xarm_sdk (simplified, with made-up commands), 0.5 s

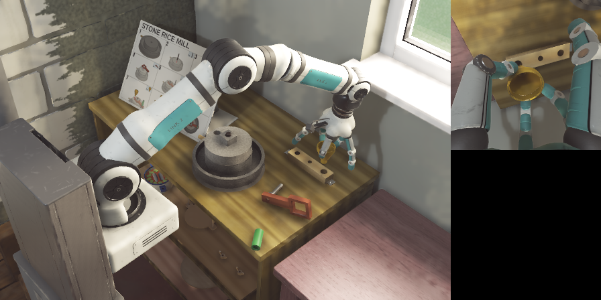R 702 -142 124, -3 20 -98, 94 34 4, 49, tips 0 -32 146, 89 -29 145, 19 27 146, -20 26 146, -89 -29 145. Base. Camera -381 -832 1199, 53 54 -66, 72 -70 0
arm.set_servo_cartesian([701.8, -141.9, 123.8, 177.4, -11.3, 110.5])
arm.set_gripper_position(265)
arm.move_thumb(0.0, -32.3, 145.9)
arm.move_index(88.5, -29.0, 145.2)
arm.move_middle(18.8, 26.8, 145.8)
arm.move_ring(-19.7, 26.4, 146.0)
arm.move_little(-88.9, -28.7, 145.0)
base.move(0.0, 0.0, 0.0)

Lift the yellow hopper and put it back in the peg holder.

arm.set_servo_cartesian([705.1, -145.4, 71.7, 177.3, -10.8, 110.5])
arm.set_gripper_position(185)
arm.move_thumb(0.0, -20.9, 141.6)
arm.move_index(88.6, -29.2, 145.1)
arm.move_middle(12.4, 18.6, 142.0)
arm.move_ring(-13.5, 17.9, 142.7)
arm.move_little(-89.0, -28.7, 144.9)
